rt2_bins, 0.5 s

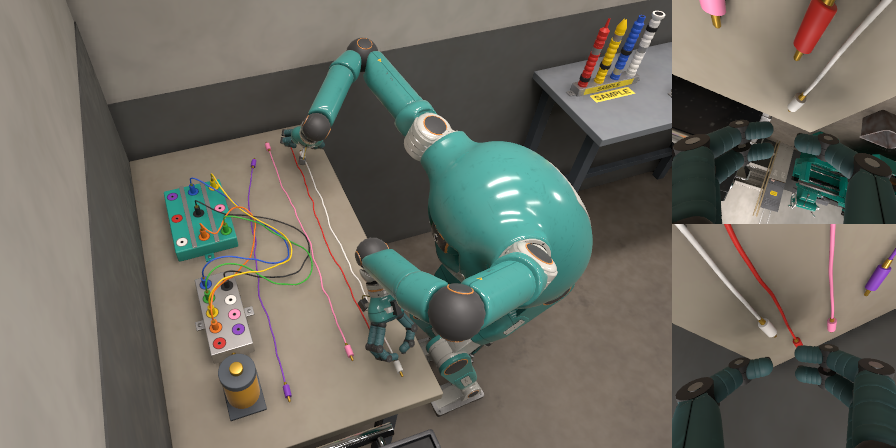R 387 -477 59, 3 -64 -77, 91 -31 29, 21, tips 0 -19 129, 12 18 131, -12 18 131. L 388 256 55, -2 70 -72, -93 -28 -25, 20, tips 0 19 129, 12 -18 131, -12 -17 130. Base. Camera 708 741 1162, -22 -61 -76, -94 33 0

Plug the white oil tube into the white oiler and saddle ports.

0 125 125 119 122 131 131 212 128 128 128 128 128 128 128 128 128 124 130 120 134 131 125 215 128 128 128 128 128 128 128 128 128 128 128 128
